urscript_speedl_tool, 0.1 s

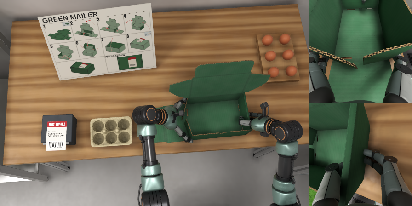R 361 1284 323, -39 82 41, 92 31 26, 6, tips 0 -9 142, 12 14 145, -12 14 145. L 141 1294 316, 75 66 8, 5 5 -100, 126, tips 0 85 139, 12 -92 136, -12 -83 141. Base. Camera 1322, 0 96 29, 100 0 0

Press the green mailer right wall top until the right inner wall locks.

speedl(in_tool([0.000, 0.000, 0.000, 0.00, 0.00, 0.00]), a=5) # right
rq_move(255) # right
set_thumb([0.000, 0.000, 0.000]) # right
set_index([0.000, 0.000, 0.000]) # right
set_middle([0.000, 0.000, 0.000]) # right
speedl(in_tool([0.000, 0.000, 0.000, 0.00, 0.00, 0.00]), a=5) # left
rq_move(0) # left
set_thumb([0.000, 0.060, -0.030]) # left
set_index([0.000, -0.028, -0.008]) # left
set_middle([0.000, -0.060, -0.010]) # left
set_base([0.000, 0.000, 0.00])
